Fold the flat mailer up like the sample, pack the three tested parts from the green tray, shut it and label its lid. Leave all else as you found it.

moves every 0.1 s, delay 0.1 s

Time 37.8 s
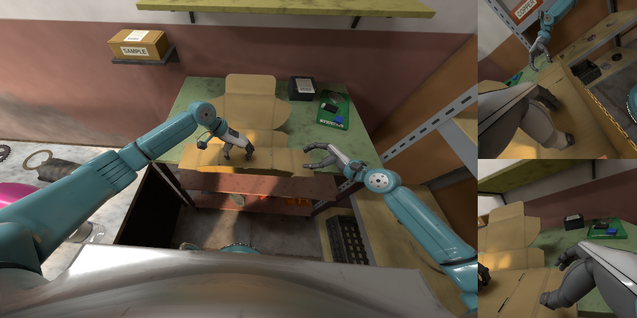C557 R557621332420557520525500597059t515510624i521584626m504584625e607587228 L494625334499599489400499498059t515490625i521416625m504417626e419580293 E504557

L515502477493508500500
L509502480495505500500
L504501486
L501501493
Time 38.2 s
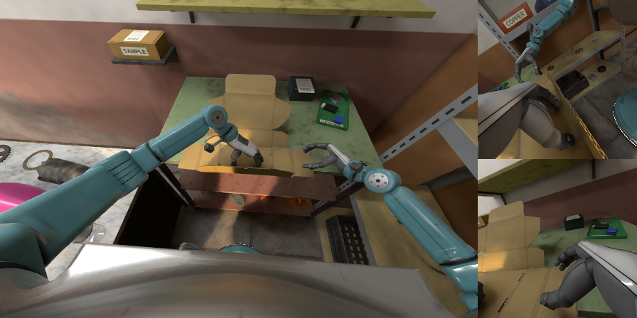C557 R557621332420557520525500597059t515510624i521584626m504584625e607587228 L500626324498598480400500510059t515490625i521416625m504417626e424581293 E504557

L498501499
L496501505502498500500
L491500515505495500500
L486499522507492500500
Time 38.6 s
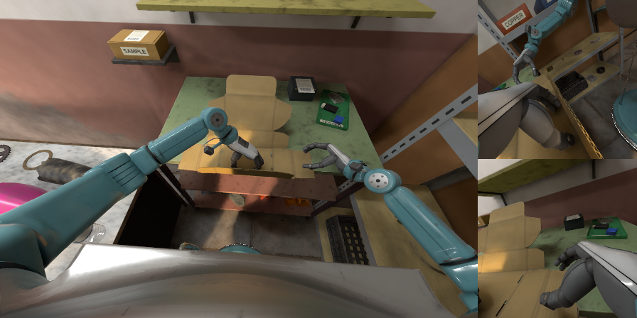C557 R557621332420557520525500597059t515510624i521584626m504584625e607587228 L500626323498598481400500509059t515490625i521416625m504417626e422582292 E504557

L483499526508490501500
L483500527508489500500
L484500527508490500500
L485501524508491500500
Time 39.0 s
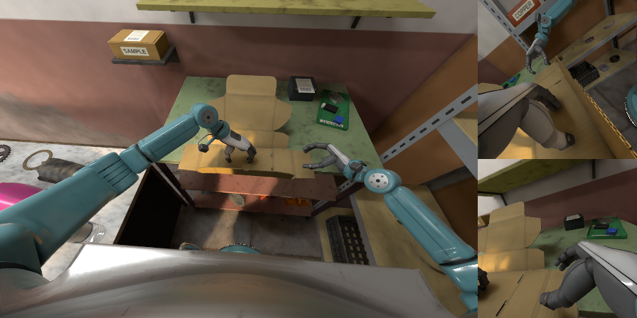C557 R557621332420557520525500597059t515510624i521584626m504584625e607587228 L494626334500600491400499495059t515490625i521416625m504417626e417581292 E504557

L488504518506493501500
L493509510503496500500
L497512505501498500500
L499514501m500499500
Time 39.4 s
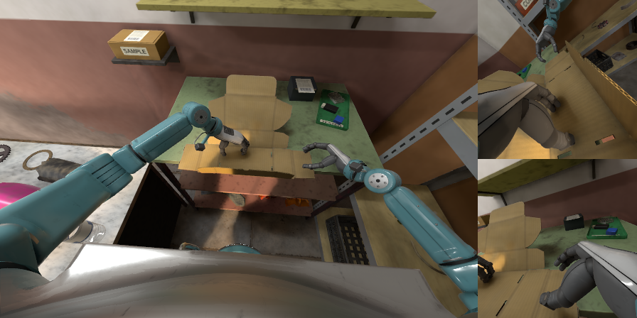C557 R557621332420557520525500597059t515510624i521584626m504584625e607587229 L489627342501600500401501485059t515490625i521416625m504417625e415581291 E504557

L499515500500500501500
L498516500
Lm499497500
Lm499496501
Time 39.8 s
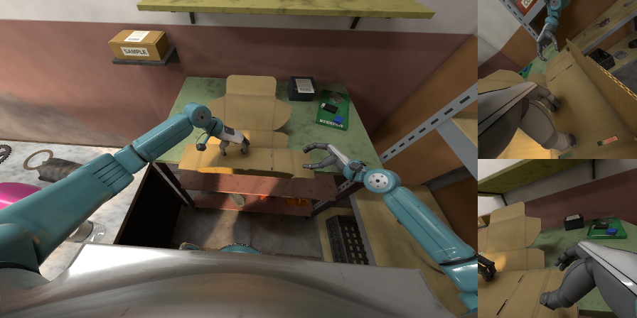C557 R557621332420557520525500597059t515510624i521584626m504584625e607587229 L489628343500600500401500484060t516492624i522416625m504418625e415581292 E504557

L497516499t498498500i499500501
Lt498497500
Rt500497500i500503500m500503500 Lm500496501
R501501506t500492500i500509500m500508500
R501501512500501500500t500489500i500511500m500511500 Lt497497500i498500500
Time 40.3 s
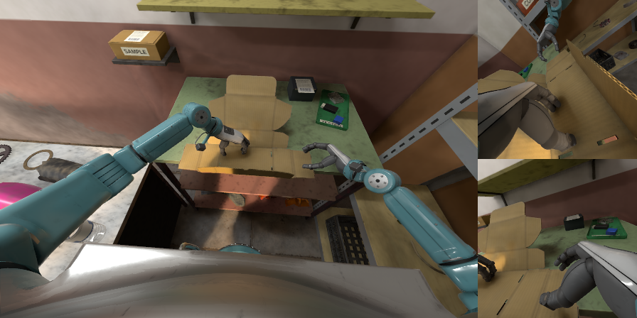C557 R557621333421557521525500597065t515507624i521587626m504587626e607587230 L489627343501600500401501484060t516491624i522416626m504416625e415581292 E504557

R500502527500503501500
R500503542500505503500 Lt497496500
R501503551501506503500
R501504553501506503500
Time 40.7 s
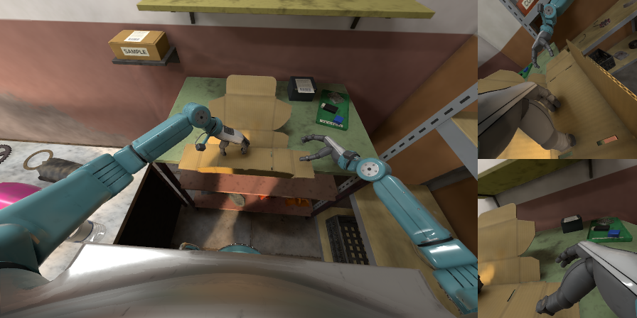C557 R557621345420555525529500596081t515499624i521595626m504595626e603590237 L489627343501600500401501484061t516491624i521416626m504416625e415581292 E504557

R501504554501506503500
R498505551501505503500 Lt497496501
R488506540501504503500 Lt497495501
R478507526502502505500 Lt496495501
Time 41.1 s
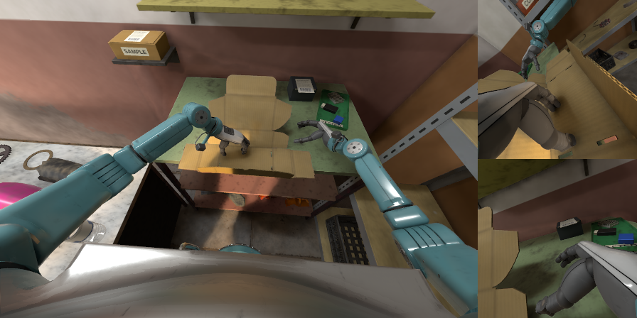C557 R557622366419550531536500593082t515498624i521595626m504595625e593592255 L489627343501600500401501484061t516491624i521416625m504416625e415581292 E504557

R473507507502499507500 Lt496495500
R474506491503496508500
R477501478503493507500 Lm500498501
R478494473502492506500
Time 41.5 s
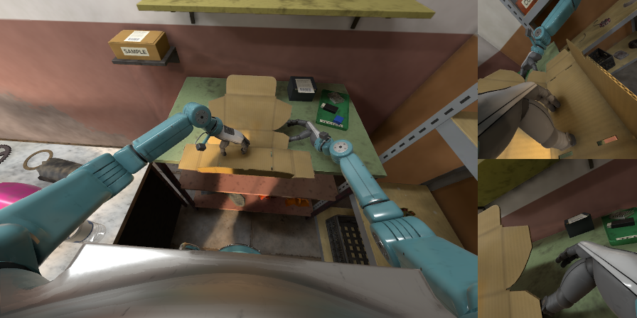C557 R545624367414541530533500595082t515499624i521595626m504595625e584595260 L489627343500600500401500484060t516491625i521416625m504416625e415581292 E504557

R473491477501493503500
R466492485500495501500t501499500 Lt495494500
R462498498500496500500
R464504506500497500500t502497500
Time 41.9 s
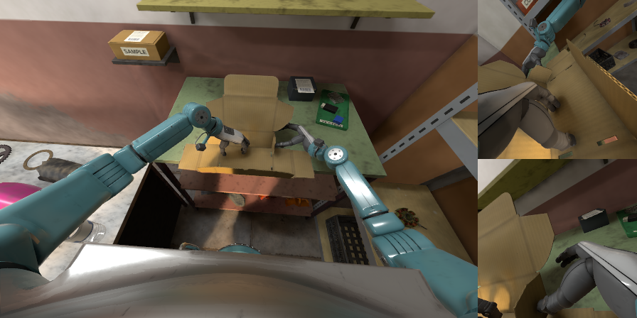C557 R531620358410537522523499597081t514500625i521595626m504595625e583598254 L489627343500600500401500484060t516491625i521416625m504416625e415581292 E504557

R474506501504498497500 Lt495494499
R485506490508498494500t502498500
R494505478511499492500 Li500500499
R498503471513499491500 Lt495493500
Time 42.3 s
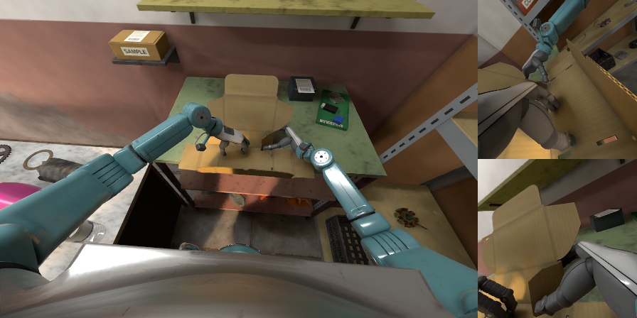C557 R524622354412541523520488597083t516498625i521595626m504595625e580600250 L489627343501600500401501484061t516491624i521416625m504416625e415581292 E504557

R499503471513498492500 Lt495493500
R499505475510498493500t499505501i500497501m500498500 Li500500501
R500510485506499496500t499508501i500495501m500497500
R500514494t499509501i500494501 Li501500501m500499502
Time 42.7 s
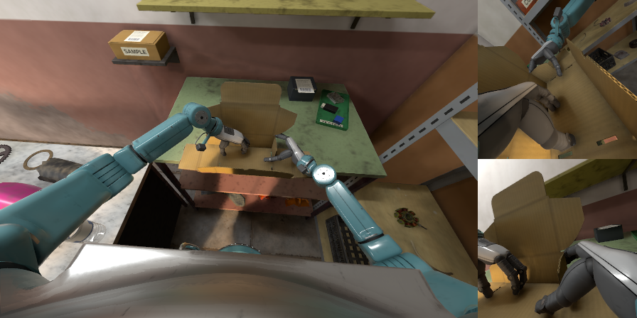C557 R523623344416546528516472595080t516500625i521595626m504594625e582602241 L489627343500600501401500484060t516491624i521416625m504415625e415581292 E504557

R500515500500500500500t500507500i500495500m500498500 Lt494493500
R499516500t498494499i500502499m500502500 Li501500500
R499515500t494491498 Lt494492500
R498512501t490488498i499504499
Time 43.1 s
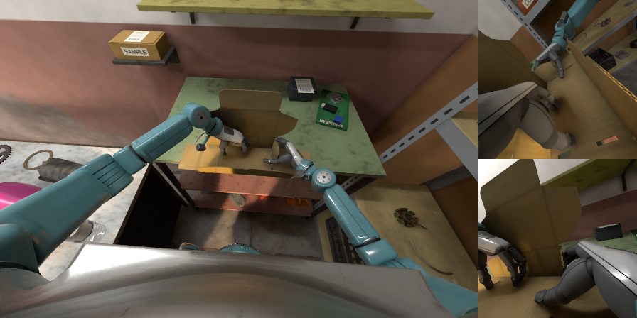C557 R524627343416546529516471594071t525507625i522594625m504593626e580603239 L489627343501600501401501483060t516491624i521416626m504416625e415581292 E504557

Rt487486498
Rt485485498
Rt483484497 Lt494492499m500499501
Rt481483497i500499501
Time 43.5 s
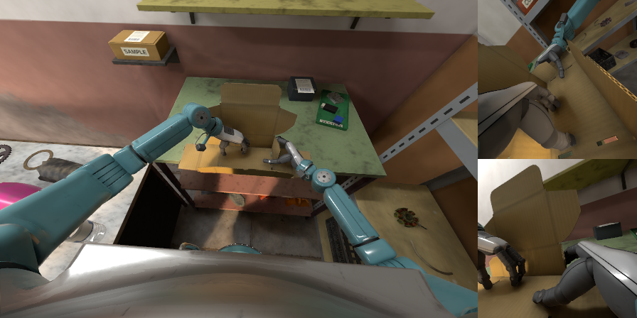C557 R524628344415545528517472594075t526505625i521597625m504595625e579603240 L489627343500600501401501483060t516491625i521416625m504416625e415581292 E504557

Rt479482496i500498501
Rt477481495
Rt475481494i500497500 Lt494491500m500500502e504507495
Rt474481493 Le510514490
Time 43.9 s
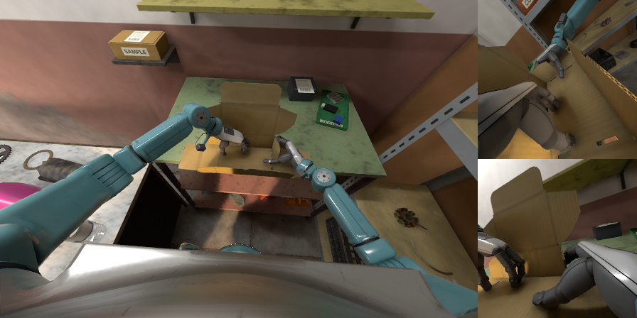C557 R524627344415545529517472594077t525504625i521596625m504595625e580603240 L489627343501600501401501483060t516491624i521416625m504415625e415581292 E504557

Rt472480493 Le516520486
Rt471480492 Lt494492499m500500501e519521484
Rt470480491 Lt496493499e520519484
Rt468480490 Lt497495500e521518484
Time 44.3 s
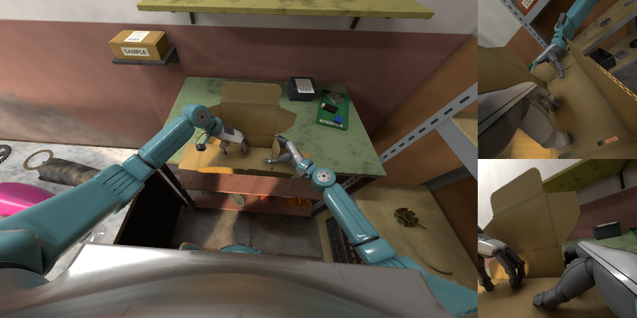C557 R524627344415544529518472594077t523503625i520594625m504595625e580603240 L489627343501600501401501484057t513488624i522416625m505416626e420587288 E504557

Rt467480489i501500501 Lt497495500e517514487
Rt468481490 Lt498496500m499500501
Rt468483490 Lt498497500
Rt470485491
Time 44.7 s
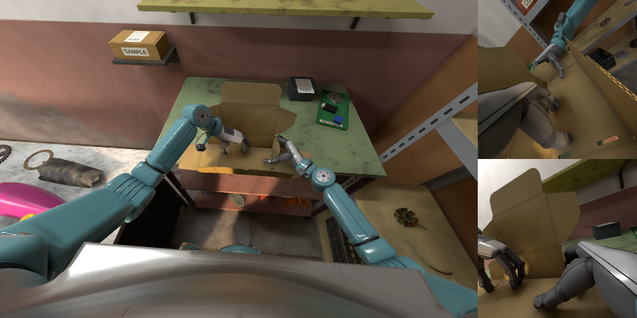C557 R524627344415544529518473594078t522502625i521596626m504595625e580603240 L489627343500600501401501484057t513488624i521416625m504416625e427591284 E504557

Rt471487491 Lt499498500
Rt473488492 Li499501500m499501501
Rt474487493i501498500 Lt500504501i499495500m499495501
Rt472487493 L498515499t500512501i499487500m499487501
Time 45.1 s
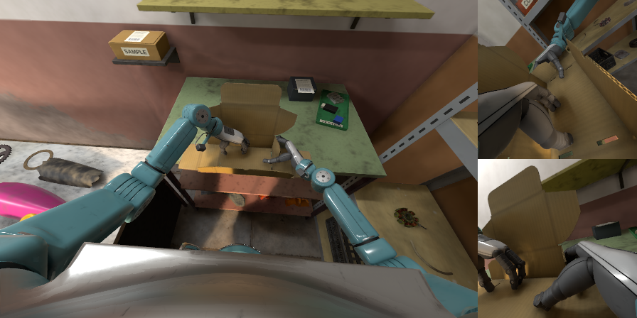C557 R524627344415544529518473594077t523503625i521596626m504595625e580603240 L489627343501600501401501484057t513488624i521416625m504416625e427591284 E504557

Rt473486493 L498512500t501515500i500485499m499485500e494499500
R498513496t474486493i501498500 L497508499t501517499i500492499m499484499e491498501
Rt475486493 L495502499t502518498i501500500m500487499e492498500
Rt476485494 L497495499t502508499e495498501
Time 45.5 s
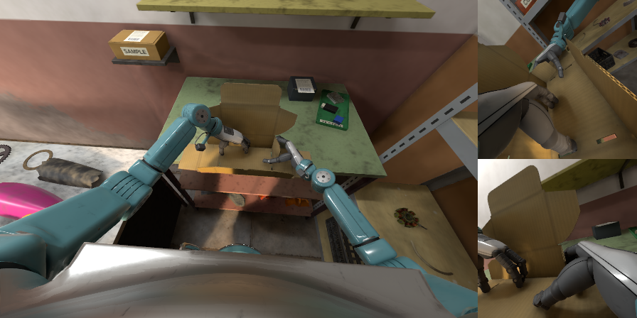C557 R524627344415544529518473595076t524503625i522594625m504595625e580603239 L488627343500600500401500484086t514503624i521403625m503402625e424590285 E504557

Rt477485494 L489489499497497500500t501500500
Rt478485494 L474485497495494499500t501496501i500501500m500505501
Rt479485494 L460486495493492498500t500496501m500507501
Rt480484494 L453487495492490498500m501507500
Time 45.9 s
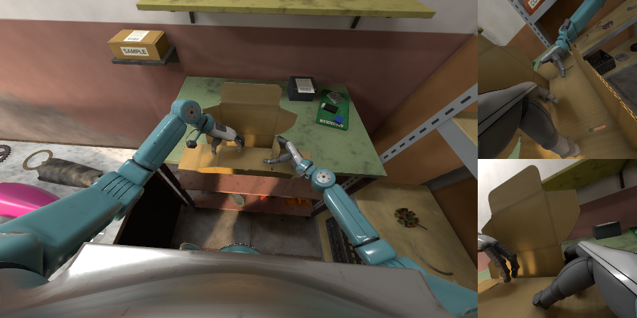C557 R524627343415544529518473594076t525503624i522595625m504595625e580603239 L478622341502600495403500477085t515503624i521405625m504402625e416590283 E504557

Rt481484495i499499500 L455490496491488497500
Rt483484495 L461493498491487496500t500499500
Rt484484495 L469496500491486496500
Rt485484495 L475499502491485495500
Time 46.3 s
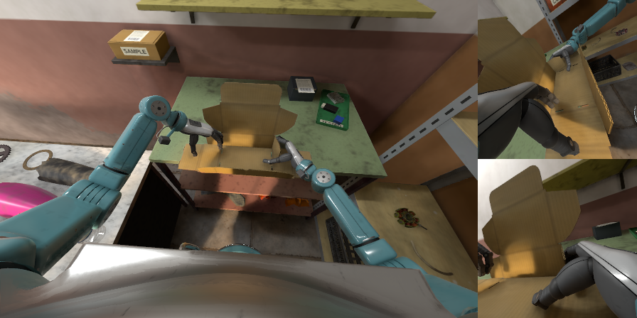C557 R524627343415545529518472594077t526503624i521595625m504595625e580603239 L462618339509598483409501459081t515501625i521405625m505405625e406589278 E504557

Ri499499500 L478500503491485494500
R498509496 L479500503491485494500
L479500504491485494500
L479500503491485494500
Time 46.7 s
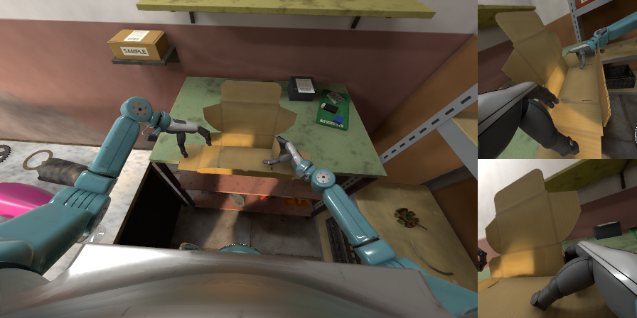C557 R524628343415545529517472594079t528501623i521595625m504595625e580603239 L453617340523594474421502439081t515501625i521405625m505405625e402590274 E504557

Ri500500501 L480500503492484494500
L482501504492484494500
L486501506493484494500
Ri501498500 L491502508495484493500
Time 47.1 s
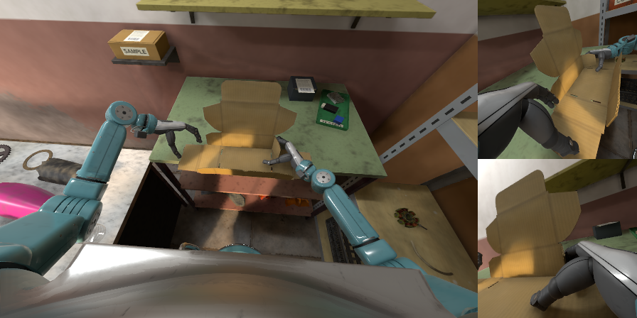C557 R524628343415545529517472594080t528501623i521596626m504595625e580603239 L446617342538588470438501422081t515501625i521405625m505405625e399591270 E504557

L494503510496484492500
L496503511497484491500
L497503511497484491500
L497503510497484491500
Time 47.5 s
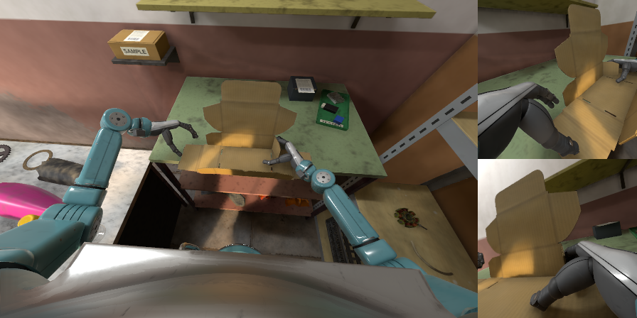C557 R524628343415545529517472594079t528501623i521595625m504595625e580603239 L444617346553581476455503411081t515501625i521405625m505405625e400593267 E504557

L497503510497484492500
L497503510497484492500
L497503511497483491500
L497503511497483491500
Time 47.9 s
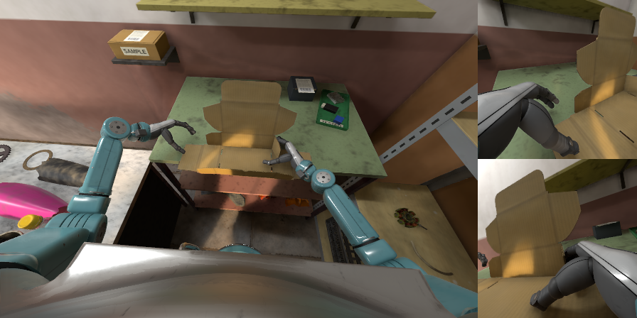C557 R524628343415545529517472595079t528501623i521595625m504595625e580603239 L444618350568572487478503402081t515501625i521405625m505405625e402596263 E504557

L499504514497484492500
L503505520498484492500
L509508530499483492500e526507508
L514510539501483492500
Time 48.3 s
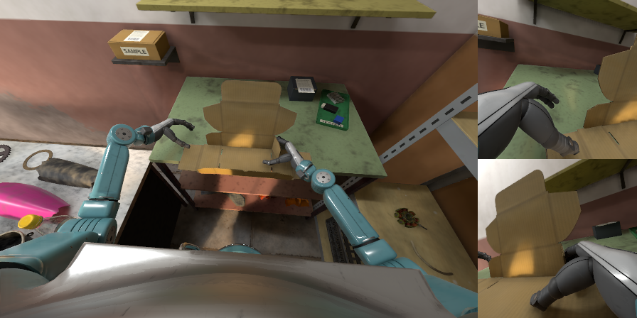C557 R524628343415545529517472595079t528501623i521595625m504595625e580603239 L444620358578563502503500400081t515501625i521405625m505405625e407599261 E504557

L521510537501486493500
L527509529501490494500e521499514
L530508514501495495500e512500506
L531508497501500495500e503502497
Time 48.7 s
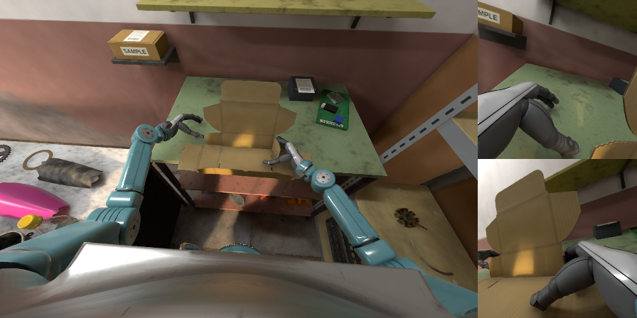C557 R524628343415545529517472595079t529500623i521595625m504595625e580603238 L456623372583553517521500402081t515501625i521405625m505405625e420600268 E504557

L527505482501505495500e496504488
Ri499499501 L520502472501509495500
L521501470501511496500
L528500474500512498500
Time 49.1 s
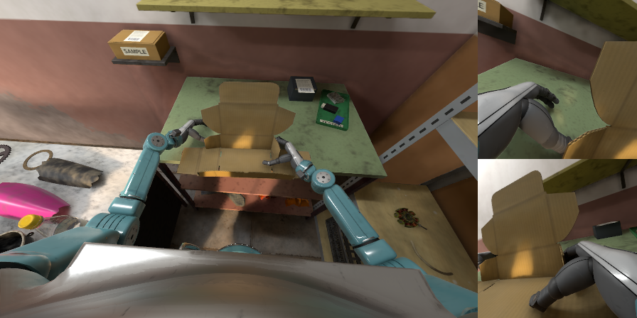C557 R524628343415545528517473595083t529497622i521595626m504595625e580603239 L466624362588547509510500400081t515501625i521405625m505405625e418602262 E504557

Ri500500499 L534500483500511500500
L536500494500510500500
L523500500500505502500t501501499e503497510
L503499500500499505500t501502499
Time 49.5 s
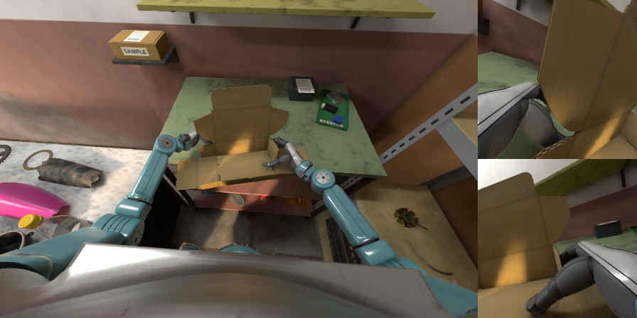C557 R523628343415545528517473595087t531493621i521594625m504595625e580603239 L479624357588547497497500400080t515500625i521405625m505405625e421602263 E504557

L481499495500496506500
L467499491499496505500
L462498482499497506500
Rt480495498 L464496471500498507500t500502500
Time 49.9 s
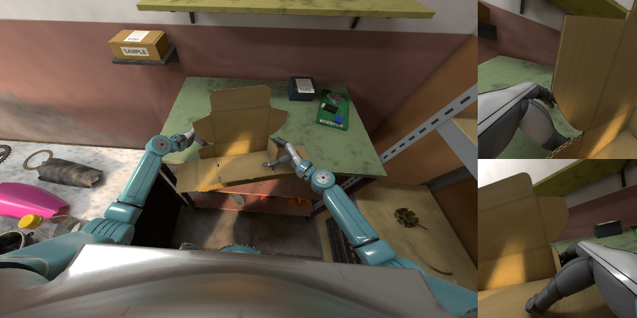C557 R523628342415545528517473595088t531491621i521595625m504595625e580603239 L467624353583556502502500400081t515501624i521405625m505405625e413602258 E504557

L469495465500502508500
L472495467500508509500
L479497476500509508500
L488499486500506505500
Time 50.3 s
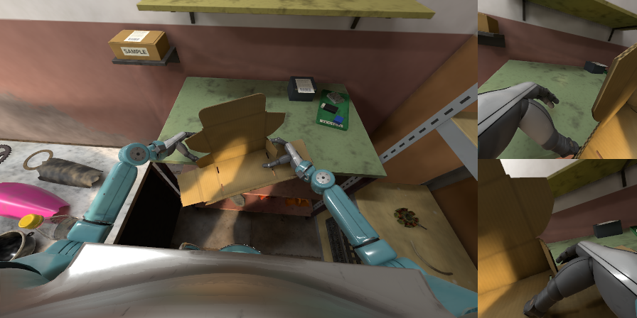C557 R523628342415545527517473595092t531488620i521595625m504595625e580603239 L456622341576565497496500400082t515502624i521405625m505405625e403601249 E504557

Rt480500499 L495500494500503502500
Rm500501500 Lt500501500
hold
Rt480501499
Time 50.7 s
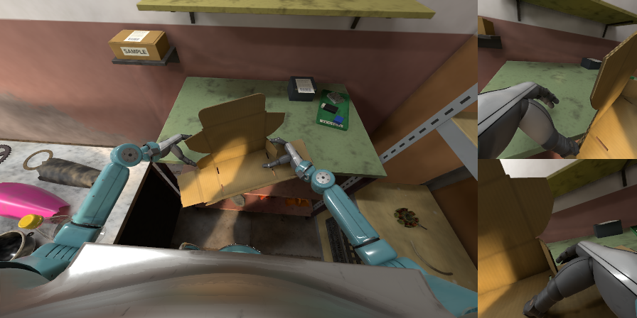C557 R523628342415545527516474595092t531488620i521595625m504595626e580603239 L454622338574567495492500400082t515502624i521405625m505405625e398599247 E504557

Lt500499500i500501500m500501500
L500501501t500493500i500507500m500507500
Rt480502500 L498501501t500487500i500512500m500512500
L494500500t500487500i500512500m500512500
Rt480503500 L490500499499499500500t500488500i500512500m500512500
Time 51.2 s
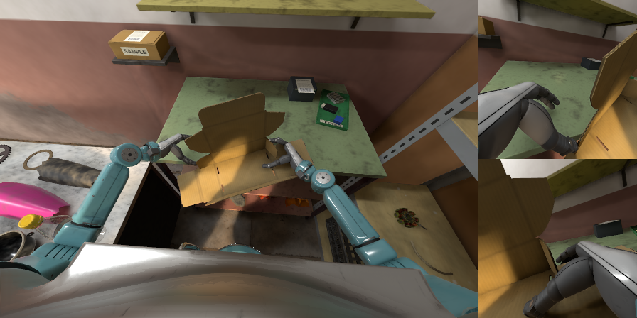C557 R523628342415545527516473595092t531488620i521595625m504595625e580603239 L453622338574567495492500400070t515496624i521412625m505411625e398599247 E504557

Rt480503500m500500499 L490501493499495498500t500489500i500510500m500511500
Rt480504500 L494502484499490495500t500495500i500503500m500501500
Rt480504501 L501504479500487493500t501483497i499511498m500505499
Rt480505501 L507506478500485493500t500499500i500502500m499502500
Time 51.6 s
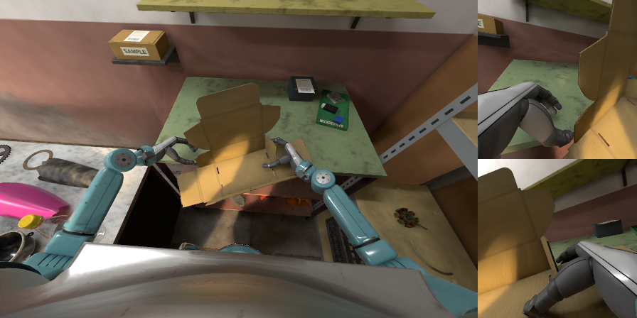C557 R523628342415545527516474595092t532488620i521595625m504595625e580603239 L450622335577564499500499400044t515483624i521424625m505424625e397599240 E504557

L513507481499486493500t500495500i500505500
Rt480505500 L517506486499488493500t501486497i500510498m500507499
Rt480506501m499500501 L519504495499491495500t500503500i500498500m500500501
L520501503500494498500t500507501i500495501
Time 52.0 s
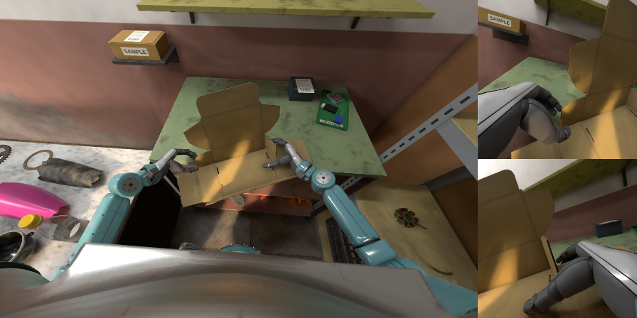C557 R523629342415545527516473595090t532490621i521595625m504595625e580603239 L454624327581556515520498402029t515474623i521431625m504427625e407602225 E504557

Rt480506501m499499501 L520500508500497499500i500492502m500497501
Rt480507500 L519499509500498499500
Rt480507501 L515500507499498499500i500499500e510504506
Rt480508501m500499500 L509500505e500501504
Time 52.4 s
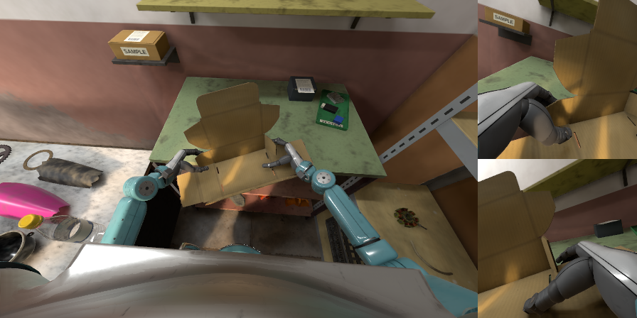C557 R523629342415545526515474595090t533490622i521595625m504595626e580603239 L463624329582554520526497403039t515480624i521426626m504426626e417606225 E504557

Rt481508501 L503500503e497500503
Rt481508501 Le498500501
Rt482508501m501500500
Rt483508501
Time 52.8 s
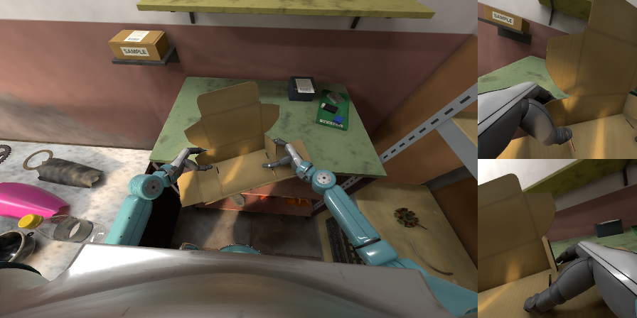C557 R524629342415546526515474595088t533492622i521595625m504595626e580603239 L465623330582554521527497404039t515480624i521426626m504426626e417606226 E504557

Rt484508501
Rt485507502
Rt484507502 Li500501500
Rt484507502
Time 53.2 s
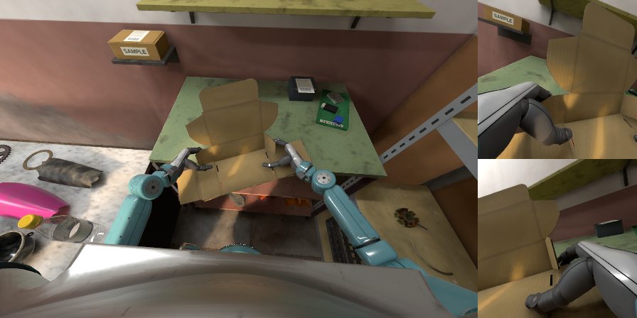C557 R523629342415546526515473595084t533496622i521595625m504595626e580603238 L465623330582554521527497404040t515480624i521425626m504426626e416606226 E504557

Rt483508502
Rt482508502 Li500502500
Rt482509502 Lt500499500m500502500
Rt481509502 L500501501t500495500i500501500m500506500
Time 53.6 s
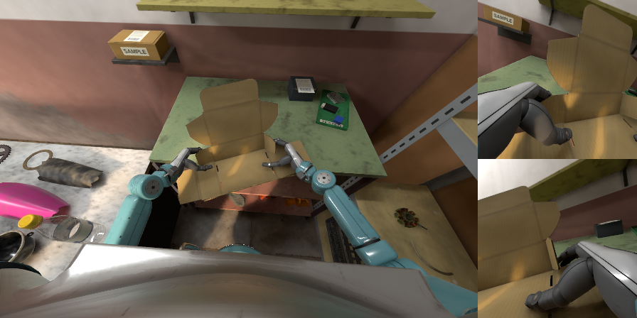C557 R523629342415546526515473595084t533496623i521595625m504595626e580603238 L465623330582554521527496404040t515481624i521425626m504426626e416606226 E504557

L500501502499500500500
Rt480510502 L500501504496500500500t500495500m500506500
Rt479510502 L500500505493500500500t500496500m500501500
L500500507491501499500t500496500
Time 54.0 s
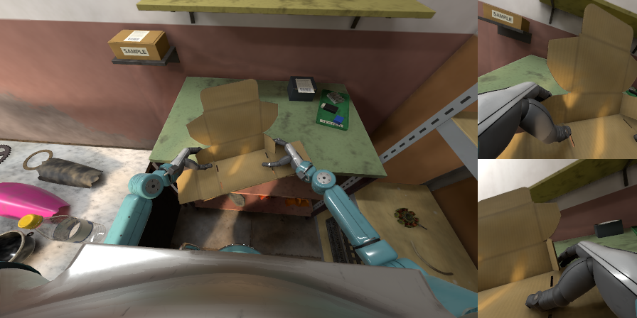C557 R523629342415545526515473595083t533497623i521595625m504595626e580603239 L465623331582554520527494404032t515476624i521425626m504432626e417606227 E504557

Rt478510502 L499500508491501499500t500496500
L499500508491500499500t500496500
Rt477508501 L499499507490500500500t500496500
Rt476507500 L499499507491501500500t500496500
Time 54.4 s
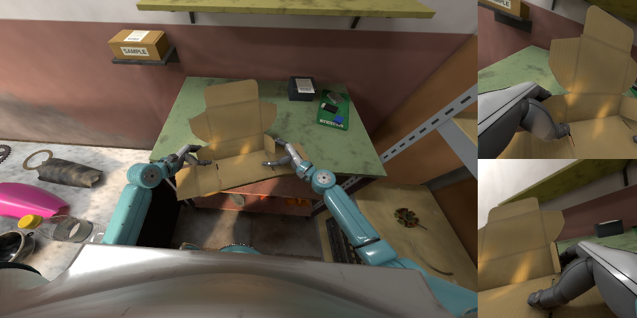C557 R523628342415545526515473595079t531500625i521595625m504595626e580603239 L465623333583555511526480406027t516471624i521426626m504431626e417607235 E504557

Rt475506500 L499500506493501500500
Rt474505499 Lt499496500
Rt474504499 L500500502499500500500
Rt473503499 Lt500496500
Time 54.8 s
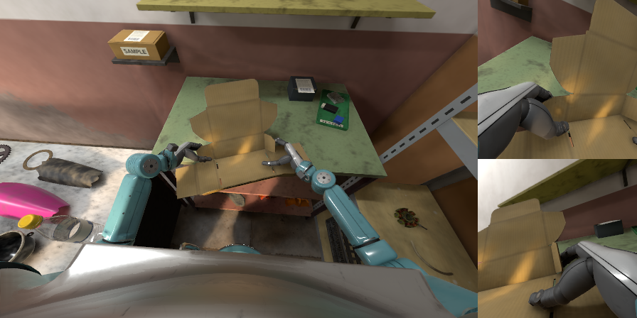C557 R523628342415545527515473595079t529501624i521595625m504595626e580603239 L465623335583556506525472407023t515466624i521426626m504431626e416606239 E504557

Rt472503499 L500501501t500496500
Rt469503498 Lt500496500
Rt470502498 Lt500496500
Rt470502498 L501500502t500496500
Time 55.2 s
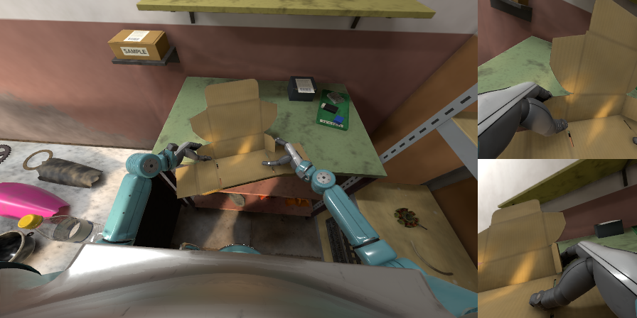C557 R523628342414544527516473595079t528501624i521595625m504595626e580603239 L465623335583556506525472407019t515462624i521426626m504431626e416606239 E504557

Rt469502498 L501500504499501500500t500496500
Rt468502497 L502500507499503500500t500499499i500503499m500503499
Rt467501497 L502501510498505501500t501492497i500509499m500506499
Rt467501497 L502501513498506501500t502485493i500514497m500508497
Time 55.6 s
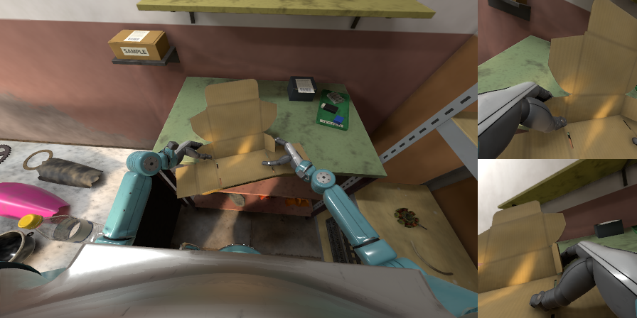C557 R523628342414544527516473595080t527500624i521595625m504595626e580603239 L465623336583556504523471407014t515458624i521426626m504432626e416606242 E504557

R501508502t466501496 L502500515498506501500t500500501i500501500m500502500
Rt465501496 L503500515499506502500t499509503i500499501m500503501
R500507502503500496500t464501496 L503500517499506502500t499505502i500500501m500499501
R499506502t463502496i501500501 L504502517500506501500t501490496i500509498m500504499
